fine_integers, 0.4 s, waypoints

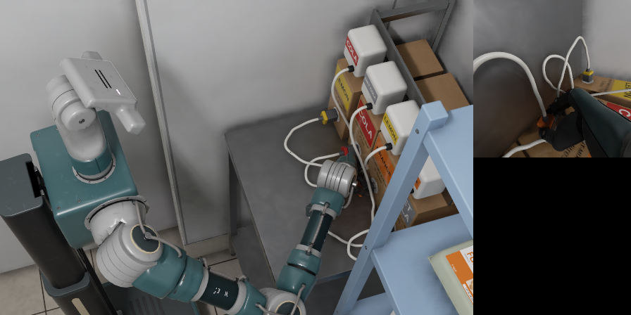R 646 -69 56, 66 -27 -70, -2 93 -37, 20, tips 21 25 124, 24 61 127, 6 59 125, -10 43 56, -22 41 51. Base. Camera 76 -665 1498, 19 47 -86, 93 -37 0
64633,-6918,5590,-2050,23832,-4523,2029,2118,2469,12448,2426,6094,12659,612,5902,12477,-1025,4266,5617,-2224,4147,5097,0,0,0

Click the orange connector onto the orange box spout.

66125,-7814,6016,-3136,23857,-4064,460,2516,8533,8409,1655,2429,10657,378,2859,10579,-1038,4290,5610,-2121,4151,5156,-8,1,0
